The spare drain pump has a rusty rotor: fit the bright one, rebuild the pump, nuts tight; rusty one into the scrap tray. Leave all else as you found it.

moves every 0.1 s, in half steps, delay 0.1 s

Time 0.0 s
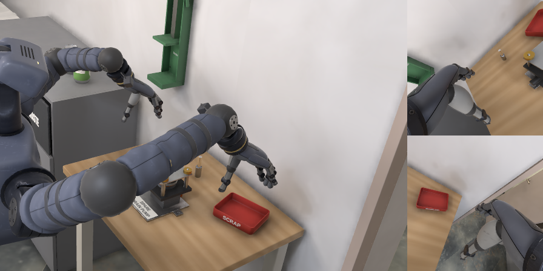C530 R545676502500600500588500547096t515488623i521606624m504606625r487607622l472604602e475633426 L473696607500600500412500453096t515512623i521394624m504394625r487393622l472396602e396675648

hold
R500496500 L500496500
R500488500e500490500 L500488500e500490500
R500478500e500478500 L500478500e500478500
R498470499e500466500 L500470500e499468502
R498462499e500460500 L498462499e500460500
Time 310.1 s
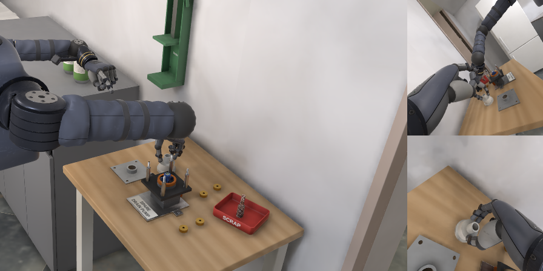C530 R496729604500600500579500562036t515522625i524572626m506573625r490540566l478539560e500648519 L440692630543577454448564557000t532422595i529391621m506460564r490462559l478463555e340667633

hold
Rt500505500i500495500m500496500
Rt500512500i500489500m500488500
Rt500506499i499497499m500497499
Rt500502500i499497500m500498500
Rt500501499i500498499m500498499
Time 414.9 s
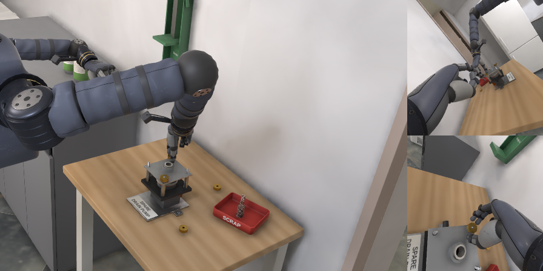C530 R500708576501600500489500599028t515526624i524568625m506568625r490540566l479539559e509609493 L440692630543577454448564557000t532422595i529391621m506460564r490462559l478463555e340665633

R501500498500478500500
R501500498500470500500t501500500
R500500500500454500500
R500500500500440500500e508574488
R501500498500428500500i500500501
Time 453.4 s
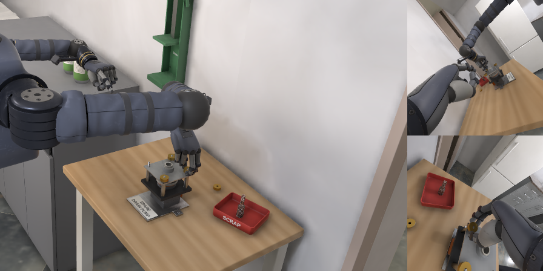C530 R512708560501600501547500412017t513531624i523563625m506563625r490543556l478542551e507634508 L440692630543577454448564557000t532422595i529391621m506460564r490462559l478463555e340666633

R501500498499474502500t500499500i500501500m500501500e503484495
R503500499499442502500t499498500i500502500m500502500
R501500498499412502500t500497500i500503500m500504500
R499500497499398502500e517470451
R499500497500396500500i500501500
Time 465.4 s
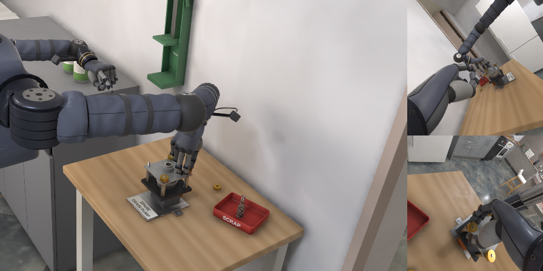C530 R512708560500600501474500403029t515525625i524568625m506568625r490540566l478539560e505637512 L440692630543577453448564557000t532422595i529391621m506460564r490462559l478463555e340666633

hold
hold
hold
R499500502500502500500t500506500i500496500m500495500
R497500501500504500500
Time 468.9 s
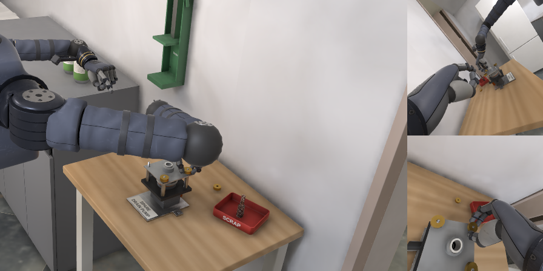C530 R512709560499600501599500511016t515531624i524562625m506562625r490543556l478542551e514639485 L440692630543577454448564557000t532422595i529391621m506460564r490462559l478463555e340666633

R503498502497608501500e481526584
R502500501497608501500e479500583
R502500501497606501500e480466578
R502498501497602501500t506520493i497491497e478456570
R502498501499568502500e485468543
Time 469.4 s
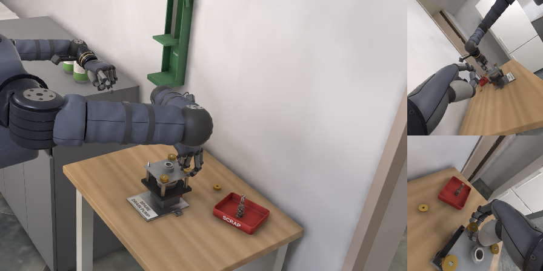C530 R512709560501600501571500430016t514531624i524562625m505562625r490543556l478542551e509639503 L440692630543577454448564557000t532422595i529391621m506460564r490462559l478463555e340666633

R503498499499526502500
R501498498
hold
Rt504516495i499492498m500493497
R503500499499492502500t501506498i500497499m500497499
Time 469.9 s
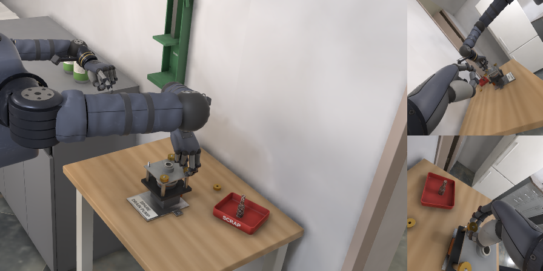C530 R512709560501600501547500412017t515531624i523563625m505562625r490543556l478542551e507635508 L440692630543577454448564557000t532422595i529391621m506460564r490462559l478463555e340666633

R503500499499476502500t500499500i500501500m500501500
R503500499499446502500t500498500i500502500m500502500
R503500499499414502500t500497500i499503500m500503500
R500500500499398502500i500503500m500503500e517466451
R497500498500396500500t500498500i500501500
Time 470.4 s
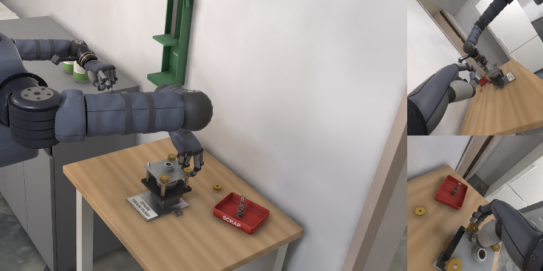C530 R513709560500600501578500437022t515528624i523565625m505565625r490543556l478542551e509632504 L440692630543577453448564557000t532422595i529391621m506460564r490462559l478463555e340666633

R498498496500396500500e517468429
R499498497500398500500t500499500r500499502l500499501
R499502497500398500500t500499500i500501500m501501500r500497503l501498505e511480418
R500502500500396500500r500498506
R500500500500396500500r500499504e504498406
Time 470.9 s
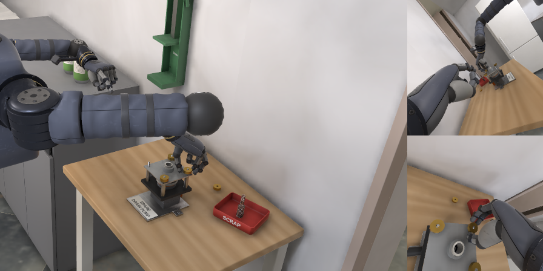C530 R512709560500600500592500540027t515526624i523567625m505568625r490541558l478540553e514623480 L440692630543577453448564557000t532422595i529391621m506460564r490462559l478463555e340666633

R501500498500398500500i500501500r500500503l500500502
R501500498502410501500r500500502l500500502
R503500499502422501500r500500502
R502500501502430501500r500500502l500500502
R502498504502448501500r500500502
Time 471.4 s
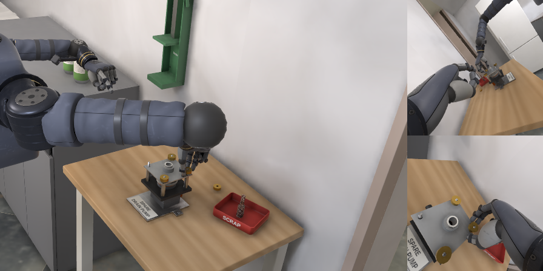C530 R512709560500600499536501593028t515526624i523568625m506568625r490541563l478539557e514620468 L441692630543577454448564557000t532422595i529391621m506460564r490462559l478463555e340666633

R503498502500464500500r500500502l500500502
R504500501501472498500r500500502l501500501e494474523
R503498502501474498500l501500501
R500500500500472500500
R501500498500470500500
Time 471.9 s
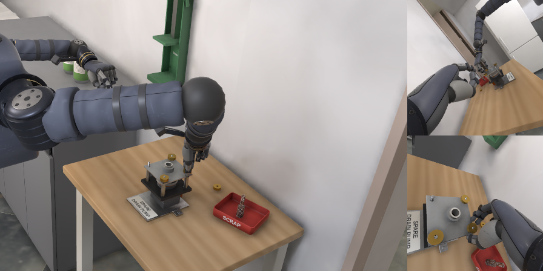C530 R513709560500600500497500600028t515525624i523568625m506568625r490540566l479539559e513615471 L440692630543577453448564557000t532422595i529391621m506460564r490462559l478463555e340666633

R499502497500470500500e507564468
R498500499500458500500e505576472
R500500500500440500500e502588489 Le502500501
R501500498500426500500e501578513
R503500499500412500500
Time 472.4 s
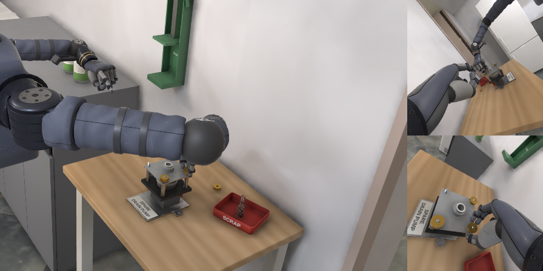C530 R512709560500600500462500592028t515525624i523568625m506568625r490541566l479539559e514632466 L440692630543577454448564557000t532422595i529391621m506460564r490462559l478463555e340666633

R502500501500402500500
R498500503500396500500e496520590
R496500502501396498500
R499498502499396497500e488500606
R500500500498394499500e479488607
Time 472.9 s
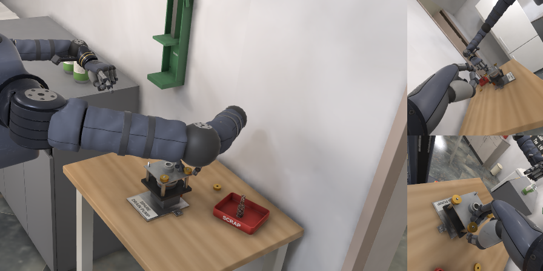C530 R513709560500600501404499527028t515525624i523568625m506568625r490541566l479539559e513642485 L441692630543577454447564557000t532422595i529391621m506460564r490462559l478463555e340666633

R500498500498394499500
R500500500498394496500e473490581
R501500498499394494500m501502500
R503498499498394496500m500501500e478478550
R503498499499396497500
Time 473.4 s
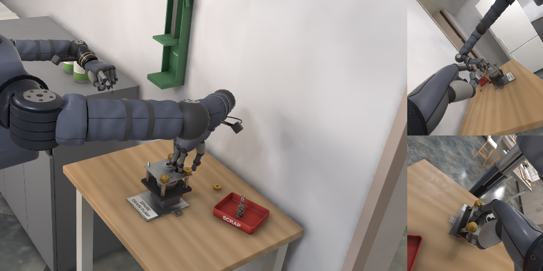C530 R512709560499600501431500427028t515525624i523568625m506569625r490541566l479539559e506638511 L440692630543577453448564557000t532422595i529391621m506460564r490462559l478463555e340666633

R503498499499400497500e493488517
R501500498498434499500
hold
hold
R502500501501500498500
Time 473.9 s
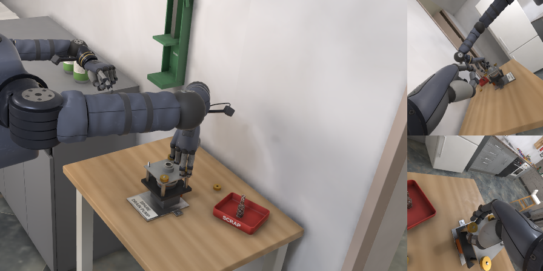C530 R513709560500600500483500401028t515525624i523568625m506569625r490541566l479539559e505637513 L440692630543577454448564557000t532422595i529391621m506460564r490462559l478463555e340666633

hold
R500498500500502500500t500504500i500496500m500495500
R498498499500504500500
R498500499500506500500t500504500i500496500m500495500
R500502500500512500500t500504500i500496500m500496500
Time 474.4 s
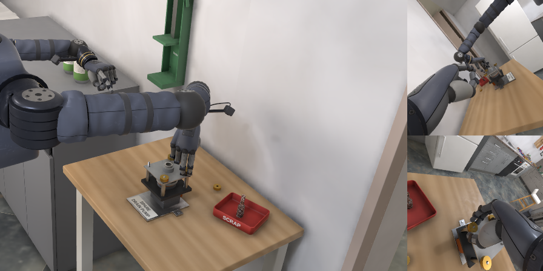C530 R512709560500600500482500402022t515528624i523565625m506565625r490541566l479539559e505637513 L440692630543577454448564557000t532422595i529391621m506460564r490462559l478463555e340666633

R502500501500532500500t500503499i500499500m500498499
R500500500500566500500t501513496i499495498m500493497r500500498l500500498
R500502500500594500500t503522492i498489496m500488494r500500497
R500500500502602501500t503526490i498487495m500487494l501500497
R500500500502602501500i498487496m500487495r500500497e519512448
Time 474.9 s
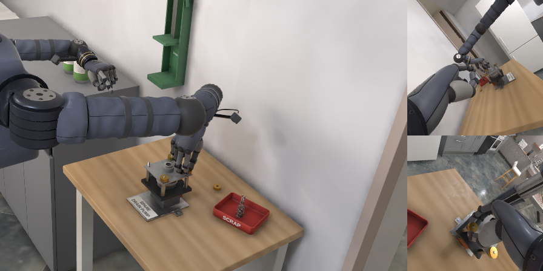C530 R513709560500600500432500427017t515532623i524564625m506563625r490540564l479539558e507642508 L441692630543577454448564557000t532422595i529391621m506460564r490462559l478463555e340666633

R498500499500602500500r500500497l501500498
R498498499500604500500i498487496l500500498
R500500500502604501500r500500497l500500498e523504407
R500500500502602501500
R500498500500602500500r500501497l500501498
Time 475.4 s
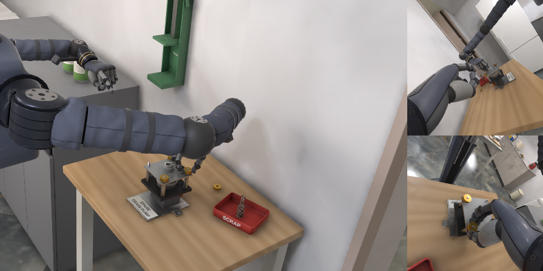C530 R513709560500600500400500506016t515532624i524563625m507563625r491540560l479540555e512643491 L441692630543577454448564557000t532422595i529391621m506460564r490462559l478463555e340666633

R500500500500604500500e506490400
R500500500500604500500
R499498502503596499500t503523491i497488496m499488495r499501498l500501498e499470427
R501498503503580499500
R501498503502570501500e499460470
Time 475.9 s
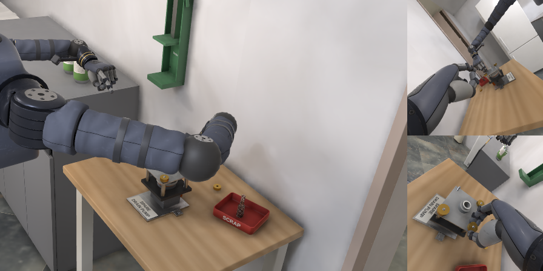C530 R513709560501600500453501588016t515531624i524563625m506563625r490542557l479541552e514638464 L440692630543577454448564557000t532422595i529391621m506460564r490462559l478463555e340666633

R501498503500564500500
R501498503500558500500
R501498503502556501500e500468500
R499498502502554501500
R499500502500556500500
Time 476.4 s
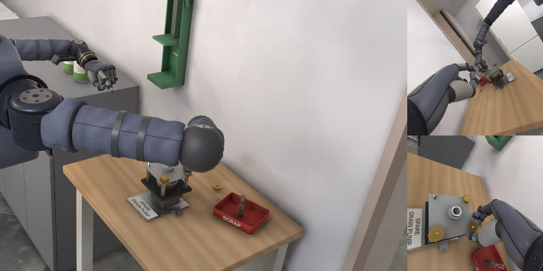C530 R513709560500600500503500600017t516531624i523563625m506562625r490542556l478541551e514630462 L440692630543577454448564557000t532422595i529391621m506460564r490462559l478463555e340666633

R499500502499564502500
R501498503500572500500
R501498503500582500500e504526529
R501498503500594500500
R501498503498604499500e504524578
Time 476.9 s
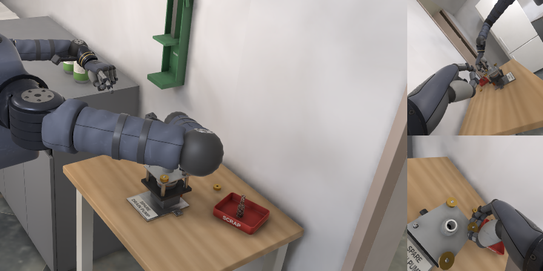C530 R512709560499600500561500579016t515531624i523562625m506562625r490542556l478541551e514634465 L441692630543577454448563557000t532422595i529391621m506460564r490462559l478463555e340666633

R502498501498606499500i498489496m500490495r500502500
R502498501498606499500e495522596
R502498501498606499500
R502498501497606501500
R502500501499606502500t504524491m500489495e482508582
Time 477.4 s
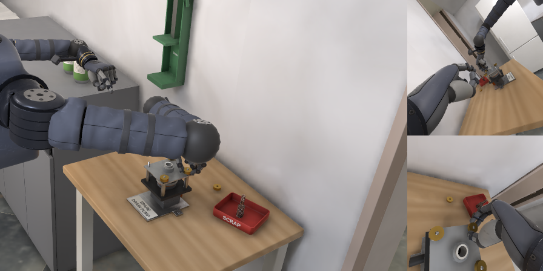C530 R512709560500600501600500494017t515531624i523562625m506562625r490543556l478541551e513641487 L440692630543577454448564557000t532422595i529391621m506460564r490462559l478463555e340666633

R500500500497604501500e481474584
R500498500497604501500t505525491i498489496m500488495e480452578
R500498500497582501500e482462558
R500498500499542502500
hold
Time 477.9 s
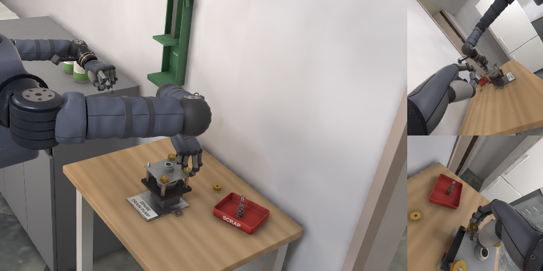C530 R513709560501600501557500418017t511531623i523562625m507563625r490543556l478541551e508636506 L440692630543577454448564557000t532422595i529391621m506460564r490462559l478463555e340666633

Rt510523491
Rt511523492i498490497
R498498499499518502500e496490512
R498498499499548502500t511522493m499488495e490478525
R500498500500552500500e489478526
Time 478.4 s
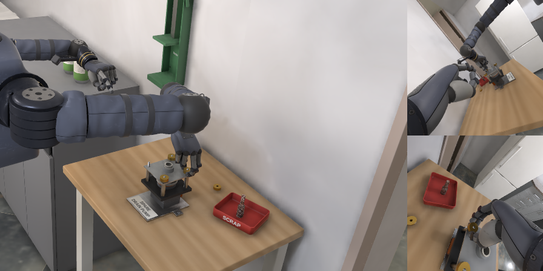C530 R512709560500600500544500410017t512531624i523563625m507563625r490543556l478541551e507634510 L440692630543577454448564557000t532422595i529391621m506460564r490462559l478463555e340666633

R502498501500528500500
Rt511520493m499490495
Rt512519494i499491497m499490496
Rt512518494m499491496
Rt506509498i499495499m499495499
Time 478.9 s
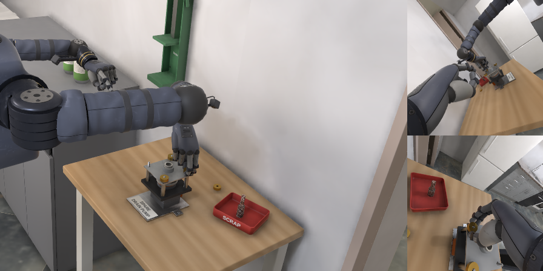C530 R512709560500600500527500404017t512531624i524563625m506563625r490543556l478541551e506633512 L440692630543577454448564557000t532422595i529391621m506460564r490462559l478463555e340666633

Rt499500500i499500500m501500500
Rt500498500i499501500m500501500
Rt500497500i500503500m500503500
Rt501497500i500504500m500504500
Rt502493500i500507500m500507500r500499502l500499501
Rt503494500i500505500r500498506l501497503
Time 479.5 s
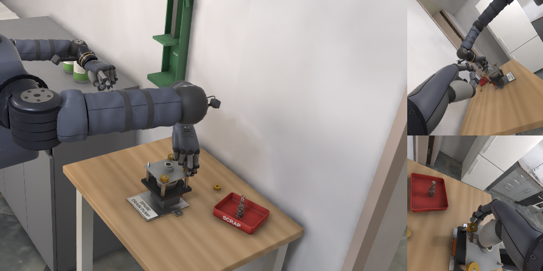C530 R513709560500600500527500404027t512526624i523568625m507568626r490543557l478541551e506633512 L440692630543577454448564557000t532422595i529391621m506460564r490462559l478463555e340666633

Rr500499504l500498505
Rt502499500m500501500r500497504
Rr500499504l500500502
R500500500500494500500r500498503l501500502
R500500500500484500500r500500502
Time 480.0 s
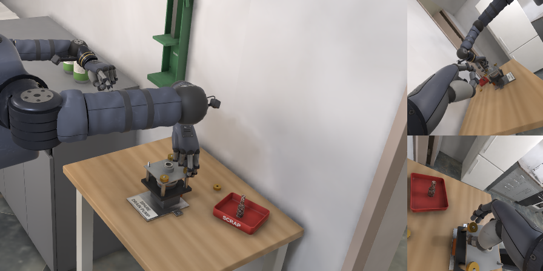C530 R513709560500600500529500404034t515522624i523571625m507572626r490540564l478539556e506633512 L440692630543577454448564557000t532422595i529391621m506460564r490462559l478463555e340666633

R501500498500470500500r500500502l501500502
R499500497500458500500l500500502
R498500499500438500500
R500500500500416500500e512468469
R500500500500402500500l500500501
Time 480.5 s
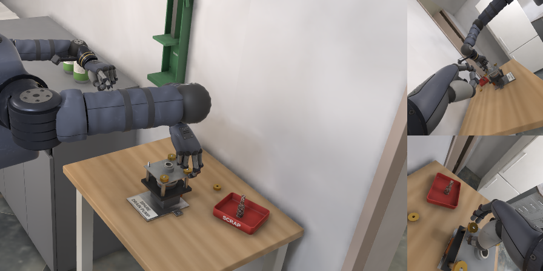C530 R513709560500600500565500424034t515522624i523571625m507572626r490540566l479539559e507630509 L440692630543577453448564557000t532422595i529391621m506460564r490462559l478463555e340666633

R501498498500398500500e516464448
R498498499500398500500
R498500499500398500500e515468433
R498502499500398500500e518492410
R500498500502398501500
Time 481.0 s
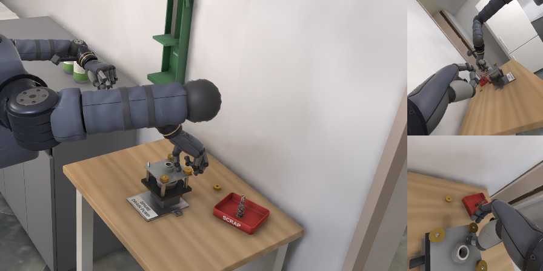C530 R512709560500600499599500511034t515522624i523571625m507572626r490540566l478539560e512621494 L440692630543577453448564557000t532422595i529391621m506460564r490462559l478463555e340666633

R501500498502398501500e512518391
R501498498501396498500
R501500498503420499500
R504498501503464499500
R503500502500492500500
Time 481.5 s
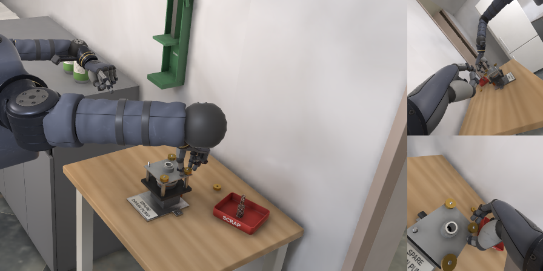C530 R512709560500600500558500582034t515522624i523571625m507572626r490540566l478539560e514622471 L441692630543577454448563557000t532422595i529391621m506460564r490462559l478463555e340666633

hold
hold
R501500498502504501500t500508500i500495500m500494500
R501500498502506501500t500510500e500512500
R500500500500510500500t500504500i500495500m500494500e501520498
